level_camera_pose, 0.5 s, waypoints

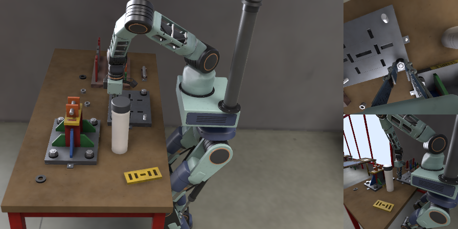R -151 1038 1495, 0 100 0, 4 0 -100, 23. Base. Camera 1839, 6 56 82, 99 -10 0
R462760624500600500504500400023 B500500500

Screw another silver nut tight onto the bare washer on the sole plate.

R462759623500600500505500400043
